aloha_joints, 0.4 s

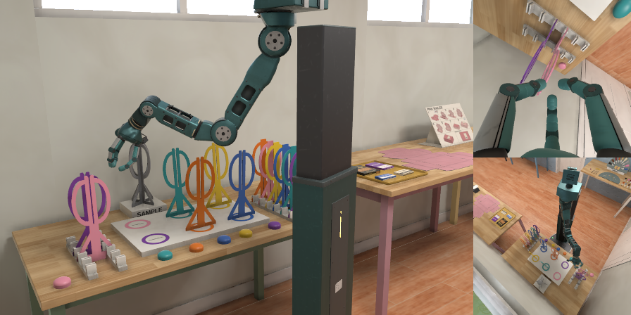R joints -38 24 93 -18 -72 -117, 513 350 1060, 14 48 -87, -96 28 0, 25, tips 0 -20 152, 18 10 153, -18 10 152. Torso joints 831. Base. Camera -784 1216 1416, 63 -74 -22, -76 -65 -2
[-0.661, 0.426, 1.627, -0.316, -1.260, -2.037, 0.17, 0.000, -0.020, 0.152, 0.018, 0.010, 0.153, -0.018, 0.010, 0.152, 0.831, 0.000, 0.000, 0.000]

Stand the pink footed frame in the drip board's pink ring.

[-0.741, 0.572, 1.308, -0.382, -1.071, -1.841, 0.17, 0.000, -0.021, 0.152, 0.018, 0.011, 0.152, -0.018, 0.011, 0.152, 0.831, 0.000, 0.000, 0.000]
